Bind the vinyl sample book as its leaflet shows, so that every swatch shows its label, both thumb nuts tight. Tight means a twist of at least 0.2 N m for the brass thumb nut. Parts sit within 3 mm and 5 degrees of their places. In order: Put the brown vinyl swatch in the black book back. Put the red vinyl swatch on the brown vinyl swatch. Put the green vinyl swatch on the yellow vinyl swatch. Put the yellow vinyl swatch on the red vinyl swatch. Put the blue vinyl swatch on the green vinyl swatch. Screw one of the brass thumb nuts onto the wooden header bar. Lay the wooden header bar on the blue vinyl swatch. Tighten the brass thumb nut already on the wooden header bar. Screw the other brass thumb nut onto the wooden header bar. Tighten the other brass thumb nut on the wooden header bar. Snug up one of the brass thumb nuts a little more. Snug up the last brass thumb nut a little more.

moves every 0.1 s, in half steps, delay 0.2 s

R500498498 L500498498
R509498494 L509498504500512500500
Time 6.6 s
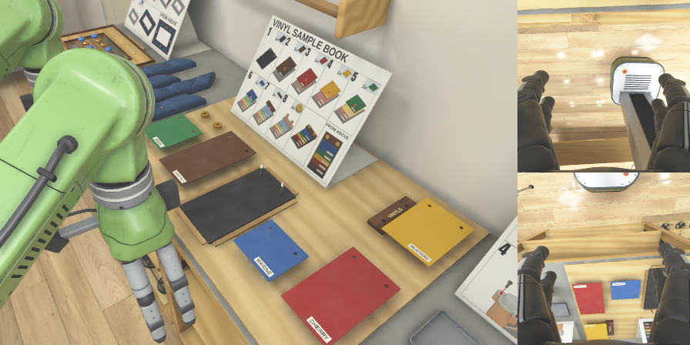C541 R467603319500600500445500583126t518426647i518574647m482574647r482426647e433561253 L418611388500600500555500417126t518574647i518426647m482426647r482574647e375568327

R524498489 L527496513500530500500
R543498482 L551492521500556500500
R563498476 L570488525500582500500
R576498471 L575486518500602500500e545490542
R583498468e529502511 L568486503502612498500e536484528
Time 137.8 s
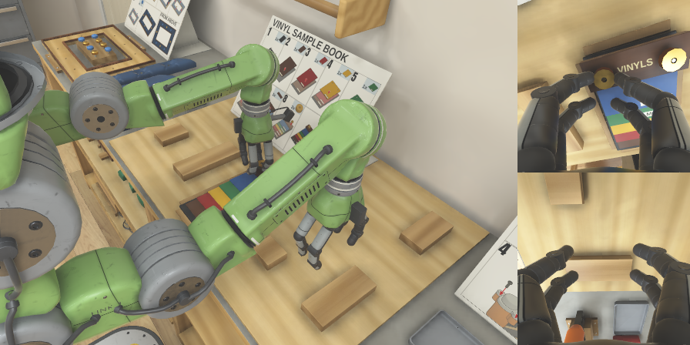C541 R533638360500600500580500561071t518457647i518543647m482543646r482457646e472603322 L500649429500600499532499405019t518518646i518483646m482490643r482510643e428593401

L496498509502572500500t500474487m500524486
L499498515500600500500i500536480m500523487r500477487
L501498516500614500500t500475488
L505498517500622500500t500476488r500478487
L509498515500624500500t500476489i500535481m500521487r500478488
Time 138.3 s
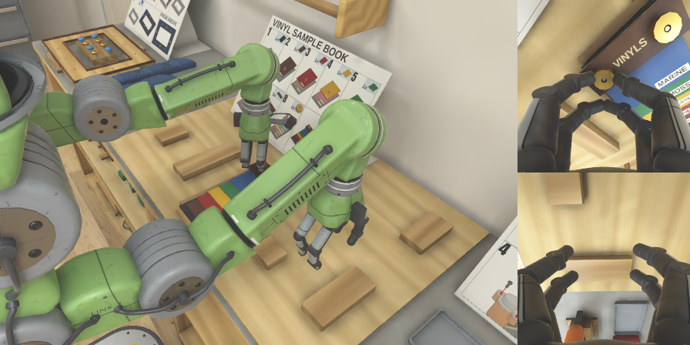C541 R533638360500600500580500561071t518457647i518543647m482543646r482457646e472603322 L500649431499600500468500405017t519517646i518483646m482496642r482506642e429595402

L512498512500624500500
L514498508500622498500t500477489i500534482m500520488r500479488
L515498505500622498500i500533482r500480488
L516498501500624500500t500478490i500532483m500519489r500480489
L516498497500624500500i500532484r500481489
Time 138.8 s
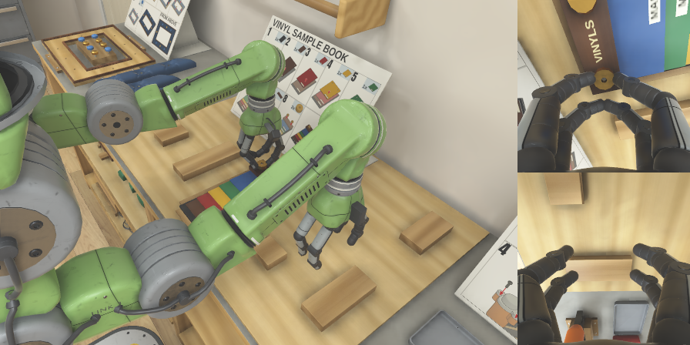C541 R533638360500600500580500561071t518457647i518543647m482543646r482457646e472603322 L503649434500600500403500475017t519517646i518483646m482496642r482506642e432598404

L515498493500624500500
L512498490500622498500
L510498486500622498500
L507498482500624498500t500479490i500531484m500518490r500482490
L504498481500624500500
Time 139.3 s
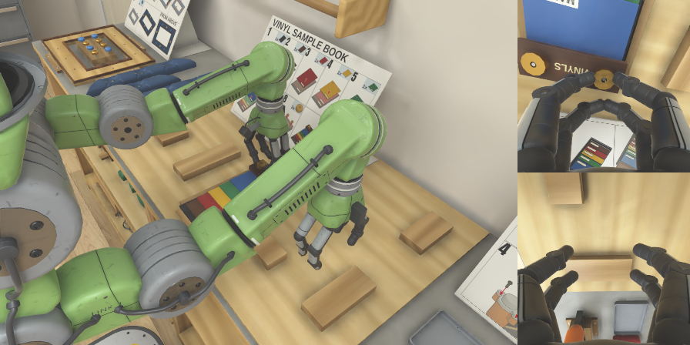C541 R533638360500600500580500561071t518457647i518543647m482543646r482457646e472603322 L508649433500600500443500582017t519517646i518483646m482496642r482506642e437602405

L500498480500624500500t500479491
L496498480500622500500
L490498481500622500500
L487498484500624500500
L485498487500624500500t499480491i501530485m500517490r500483491
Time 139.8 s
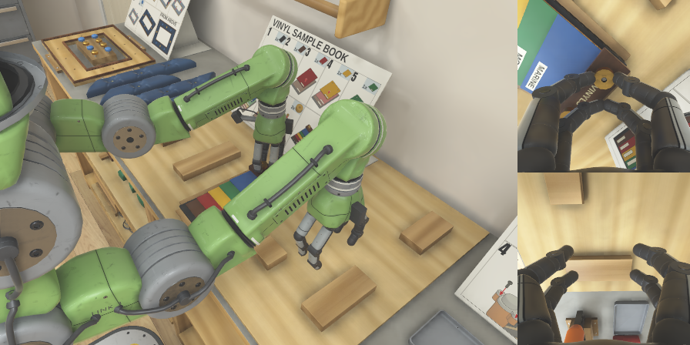C541 R533638360500600500580500561071t518457647i518543647m482543646r482457646e472603322 L508649428500600500537500593018t519517646i518483646m482496642r482506642e438605403

L482498489500622500500e491512496
Re502502502 L480498494500622500500i501529486m500516491r500484491e485502497
L481498497500622500500e489506498
L482498499500612500500e492512502
L484498503500594500500
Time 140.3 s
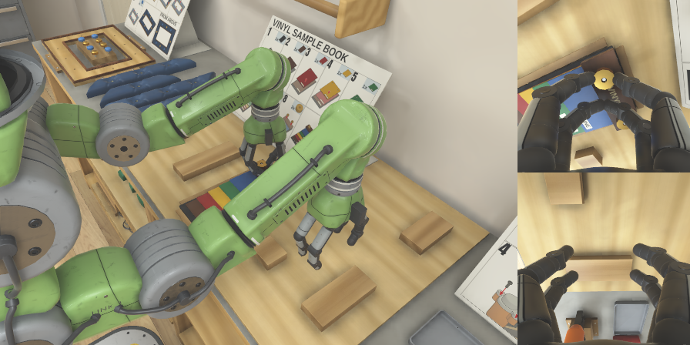C541 R533638360500600500580500561071t518457647i518543647m482543646r482457646e472603322 L504649426500600500600500498018t518517646i518483646m482496642r482506642e434610402

L488498502500556500500
L494498501500522500500
hold
hold
Lt500485494i500522491m500512494r500488494
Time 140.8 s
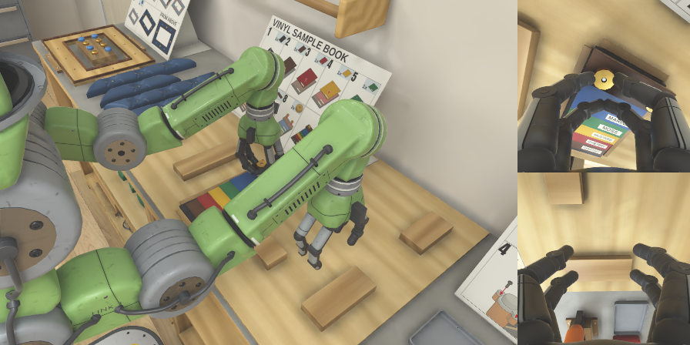C541 R533638360500600500580500561071t518457647i518543647m482543646r482457646e472603322 L502649426500600500589500454018t518517646i518483646m482496642r482506642e433612402

Lt500495498i500508497m500504498r500496498
Lt500501500i500499500m500499500r500501500
L500498498500492500500t500501500i500499500m500499500r500501500
L504500497500462500500t500502500i500499500m500499500r500501500
L507500497500428500500t500502500i500498500m500498500r500502500
L512498498500402500500t500506500i500495500m500492501r500508501
L516498499500386500500t500506500i500494500m500487503r500511503
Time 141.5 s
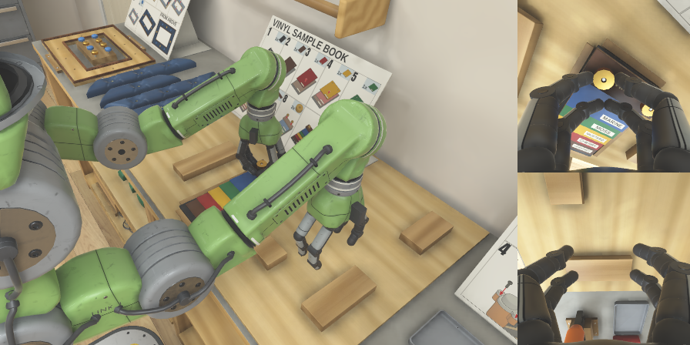C541 R533638360500600500580500561071t518457647i518543647m482543646r482457646e472603322 L503649426500600500598500479024t518520646i518480647m482493643r482509643e433610402

L517498503500380500500i500497500m500487503r500512503
L513498506500378500500t501500500m500490502r500509502
L510498510500376500500t500498500m500494501
L509498515500378498500r500503501
L507498517500378498500
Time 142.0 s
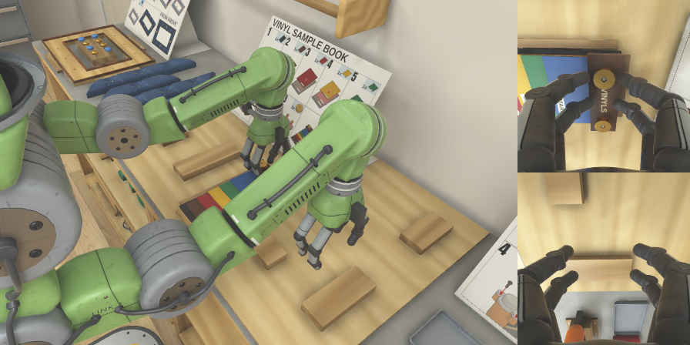C541 R533638360500600500580500561071t518457647i518543647m482543646r482457646e472603322 L507649427499600500566501575033t519525646i518476647m482478646r482522646e436603402

L503498518500378500500e506484509
L497498517500378500500
L493498518502376500500
L489498516500378500500
L487498515500378500500
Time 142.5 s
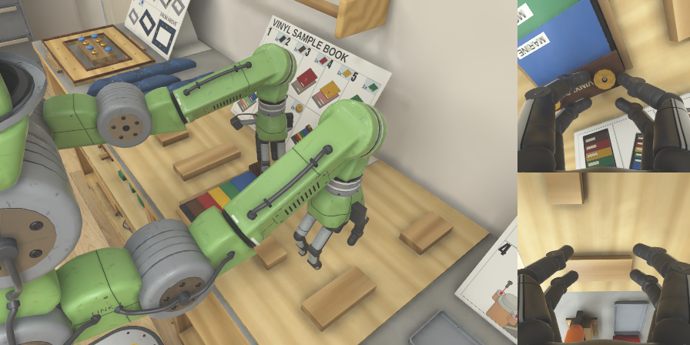C541 R533638360500600500580500561071t518457647i518543647m482543646r482457646e472603322 L508649432500600500463500593032t518524646i518476647m482477646r482524647e436598404

L484498511500378500500
L481498508500376500500
L480498504500376500500
L480498500500378500500e485488499
L479498496500378500500e485494497
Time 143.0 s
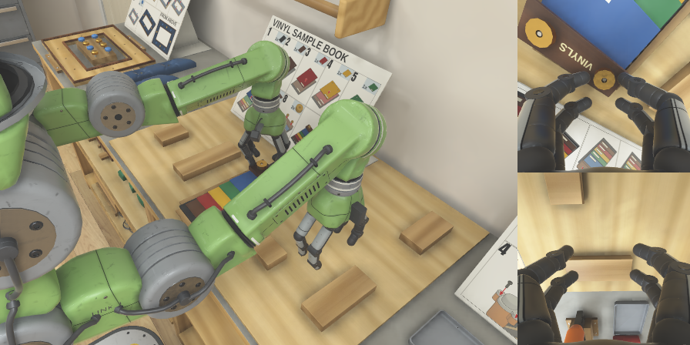C541 R533638360500600500580500561071t518457647i518543647m482543646r482457646e472603322 L504649434500600500400500509032t518524646i518476647m482477646r482524647e433593405

L480498494500378500500e487502494
L484498489500378500500
L485500485500378500500e491500494
L489498484500376500500e493504493
L493498483500378500500e495506493
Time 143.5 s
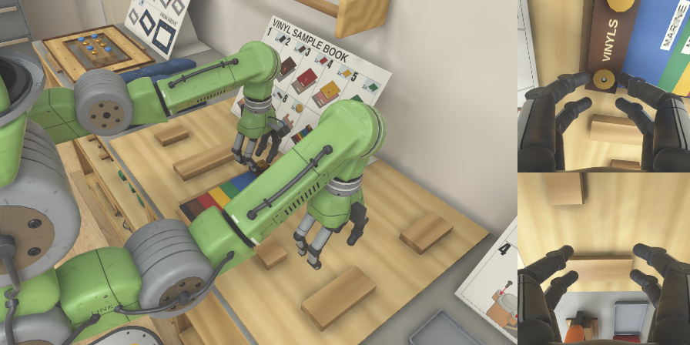C541 R533638360500600500580500561071t518457647i518543647m482543646r482457646e472603322 L500649432500600500446500416032t518524646i518476647m482477646r482524647e429592403

L497498482500390500500e499500494
L499500484500406500500e501502496
L498500490500442500500
hold
hold
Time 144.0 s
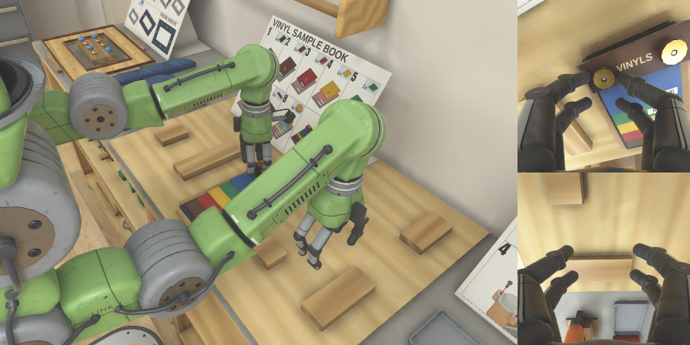C541 R533638360500600500580500561071t518457647i518543647m482543646r482457646e472603322 L499649429500600500530500405032t518524646i518476647m482477646r482524647e428593401

hold
Lt500495500i500506500m500505500r500494500
Lt500489500i500511500m500510500r500489500
Lt500494498i500510497m500509498r500491497
L500500500498500498500t500501500i500502500m500500501r500499500
L498500500t500501500m500502501r500498501
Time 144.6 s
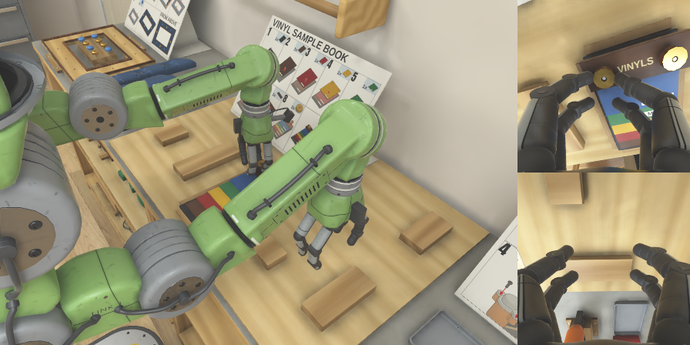C541 R533638360500600500580500561071t518457647i518543647m482543646r482457646e472603322 L499649429500600500531500405021t518518647i518481647m482483646r482517647e428593401

L498498500500506500500t500491497i500513496m500509497r500491497
L497498505500538500500t500480492i500527487m500525488r500475488
L498498511500572500500t500472486i500538478m500534479r500466479
L499498515500600500500t500475488i500536479m500524485r500476485
L501498516500614500500i500535481m500522487r500478487
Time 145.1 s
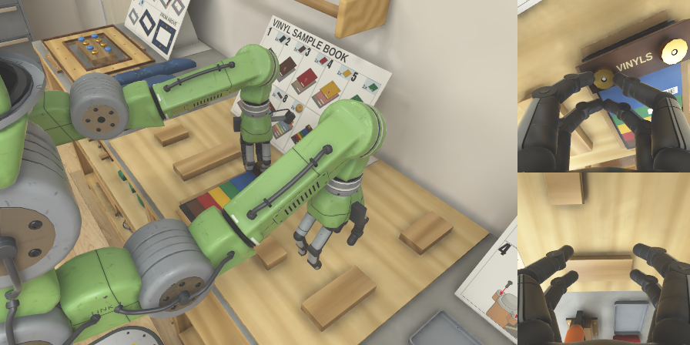C541 R533638360500600500580500561071t518457647i518543647m482543646r482457646e472603322 L499649430500600499506499400018t518517646i518483646m482495642r482505642e428594402

L505498515500622498500t500477489i500534482m500520488r500480488
L509498515500624498500t500478490i500533483m500520489r500481489
L512498512500624500500i500532484m500519490r500481490
L514498508500622500500t500479490m500518490r500482490
L515498503500622498500
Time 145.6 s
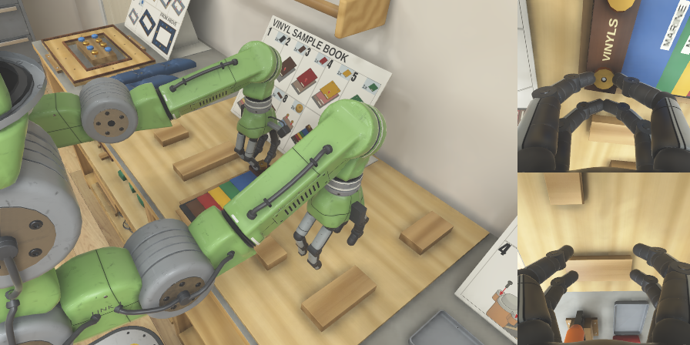C541 R533638360500600500580500561071t518457647i518543647m482543646r482457646e472603322 L501649434499600499416499446017t518517646i518483646m482495642r482505642e431597404

L516498499500622498500t500479491i500531485m500518490r500482490
L517498495500624500500
L515498491502624500500t500480491i500530485m500517491r500483491
L514498487500624498500
L510498486500622498500
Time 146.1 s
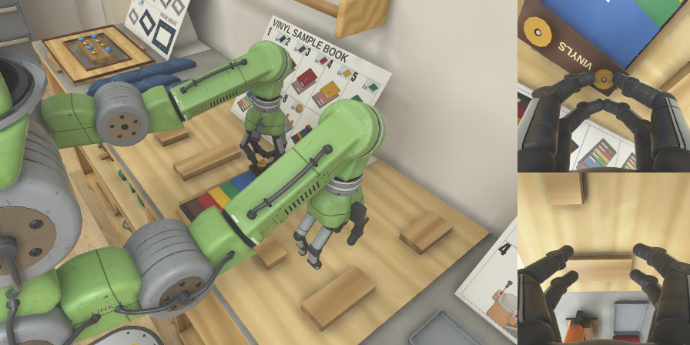C541 R533638360500600500580500561071t518457647i518543647m482543646r482457646e472603322 L506649434499600500409499541018t518517646i518483646m482495642r482505642e435600405

L507498482500622500500
L503498481500624500500i500529486m500516491r500484491
L500498480500624500500
L496498480500622500500
L490498481500622500500
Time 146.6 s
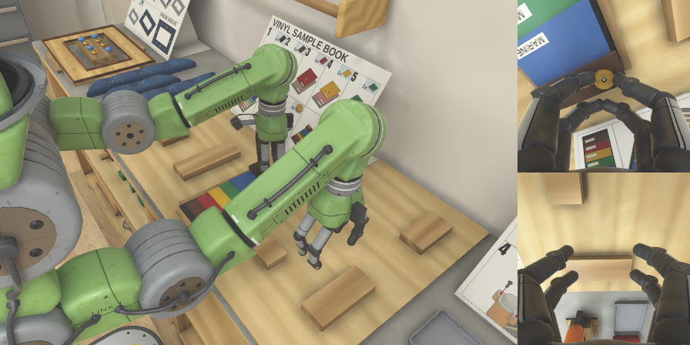C541 R533638360500600500580500561071t518457647i518543647m482543646r482457646e472603322 L508649430500600500506500600018t518517646i518483646m482494642r482505642e438605404

L486498482500622500500
L485498487500622500500t500481492m500515492r500485492
L482498489500622500500e491512496
L480498494500622500500i500528487
L479500496500622500500
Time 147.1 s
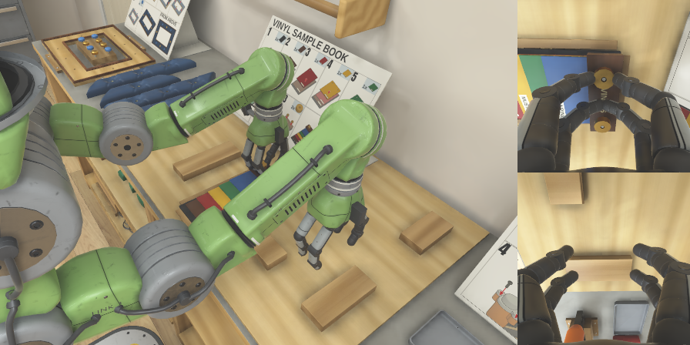C541 R533638360500600500580500561071t518457647i518543647m482543646r482457646e472603322 L506649426500600500591499540018t518517646i518483646m482494642r482505642e435610402

L482498499498612500500
L484498503498594500500
L490498502500556500500
hold
hold
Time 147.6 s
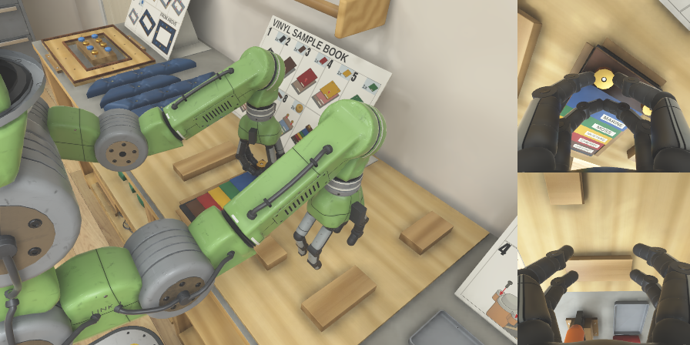C541 R533638360500600500580500561071t518457647i518543647m482543646r482457646e472603322 L502649426501600499590499456018t518517646i518483646m482494642r482505642e433613402

hold
Lt500490497i500514495m500508497r500492497
Lt501500500i500501500m500501500r500499500
Lt500501500i500499500m500499500r500501500
L500500498500494500500t500501500i500499500m500499500r500501500
L504500497500464500500t500502499i500499499m500498499r500502499
L510500498500428500500t500503500i500498500m500498500r500502500
L514498499500400500500t500506500i500494500m500489502r500511502
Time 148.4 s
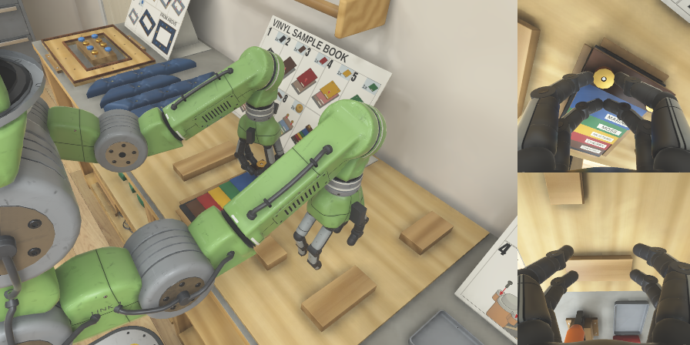C541 R533638360500600500580500561071t518457647i518543647m482543646r482457646e472603322 L502649426500600500590499457022t518519647i518481647m482492643r482507643e433613402

L516498501500384500500i500494500m500487503r500513503
L515498503500378500500t500502500m500488503r500513503
L514498508500378500500i500499500m500493502
L512498512500378500500i500501500m500496501r500505501
L509498515500376500500
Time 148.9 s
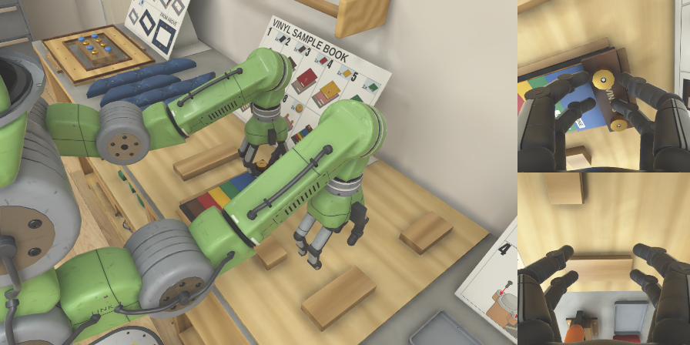C541 R533638360500600500580500561071t518457647i518543647m482543646r482457646e472603322 L506649426500600500591500541034t518525647i518475647m482481646r482519645e435608402

L505498515500376500500
L501498518500378500500m500499500
L497498519500378500500
L493498518500378500500
L489498514502376500500
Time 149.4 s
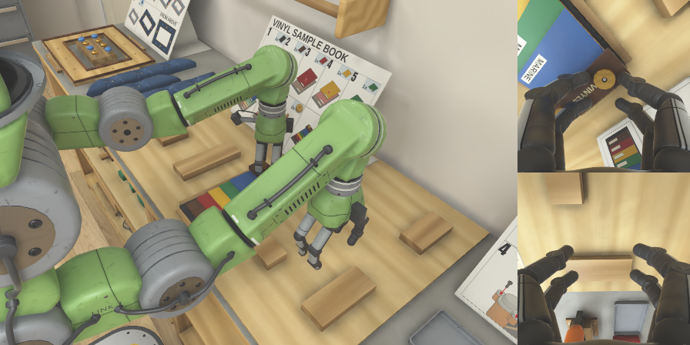C541 R533638360500600500580500561071t518457647i518543647m482543646r482457646e472603322 L508649430500600500494500600032t518524647i518476647m482477646r482524646e437599404

L486498513502376500500
L484498511500378500500
L481498510500378500500
L480500504500378500500
L480498500500376500500
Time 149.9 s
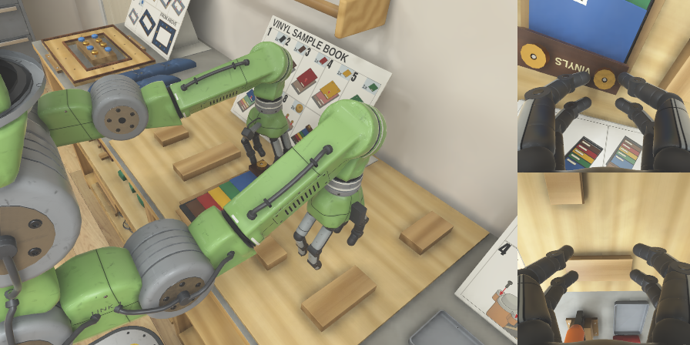C541 R533638360500600500580500561071t518457647i518543647m482543646r482457646e472603322 L506649434500600500413500549032t518524647i518476647m482476647r482524646e435595405

L481498496500376500500e485496495
L480498492500376500500e485504495
L484498489500378500500e486504492
Re502502502 L485500485500378500500e488498492
Re502504502 L490500481500376500500e490498492
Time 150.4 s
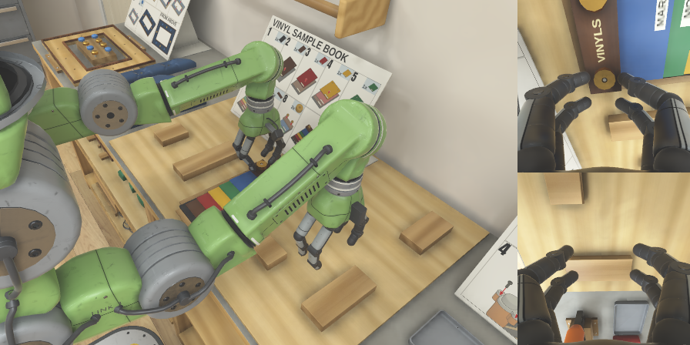C541 R533638360500600500580500561071t518457647i518543647m482543646r482457646e472603322 L501649434500600500417500444032t518524647i518476647m482476647r482524646e430593404

L492500481500378500500
L497498482500390500500e499504494
L499498486500406500500e501508496
L500500492500442500500
L499498496
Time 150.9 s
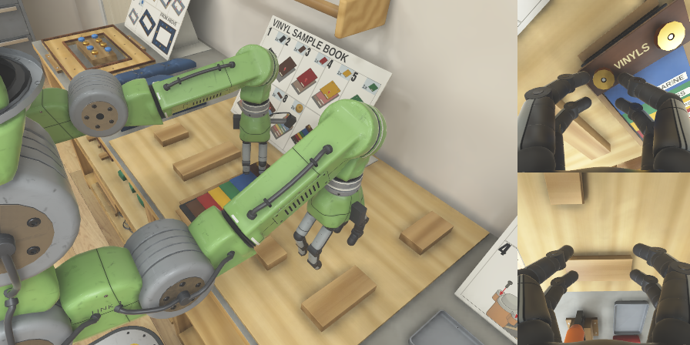C541 R533638360500600500580500561071t518457647i518543647m482543646r482457646e472603322 L499649429500600500516500401032t518524647i518476647m482476647r482524646e428593401

hold
hold
Lt500495500i500506500m500505500r500495500
L496498501t500489500i500511500m500511500r500489500
Lt500488500i500512500m500512500r500489500
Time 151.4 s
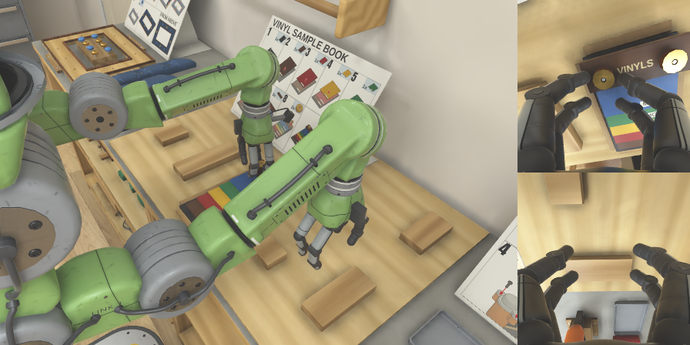C541 R533638360500600500580500561071t518457647i518543647m482543646r482457646e472603322 L500649428500600500533500406030t518523647i518477647m482477647r482523646e428593401

Lt500497499i500505499m500505499r500496499
L496500499t500488494i500518492m500515493r500486493
L496500501500506500500t500479489i500531483m500525485r500475486
L497500505500536500500t500475487i500535480m500527483r500472483
L496498511500572500500t500475487i500535480r500478487
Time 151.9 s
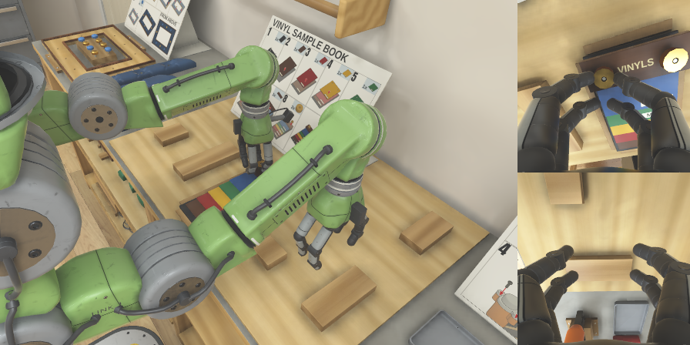C541 R533638360500600500580500561071t518457647i518543647m482543646r482457646e472603322 L499649429500600500531500405018t518517646i518483646m482495642r482506642e427593401

L497498515500600500500t500473486i500537479m500523486r500476486
L501498516500614500500
Re502498502 L505498517500622500500e514522511
L509498515500624500500
L510498512500624500500
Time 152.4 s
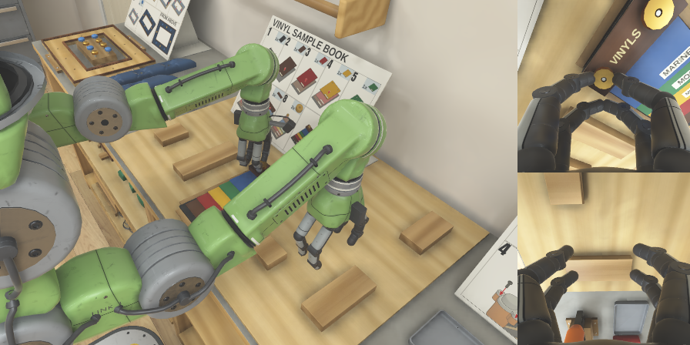C541 R533638360500600500580500561071t518457647i518543647m482543646r482457646e472603322 L500650432500600500449500414017t519516646i518483646m482495641r482505642e429597403

L514498508500622500500
L515498503500622500500
L516498499500624500500
L515498495500624500500
L515498491500624500500
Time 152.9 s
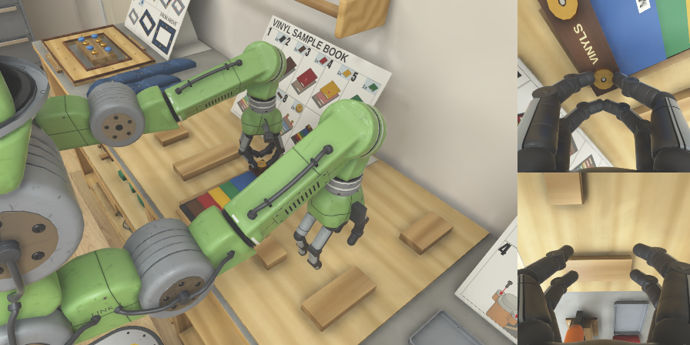C541 R533638360500600500580500561071t518457647i518543647m482543646r482457646e472603322 L504650435500600500400500507017t519516646i518483646m482495642r482505642e434600405

L512496488500624500500
L511496484500622500500
L507498484500610500500
L503498485498594500500
L500496490498558500500
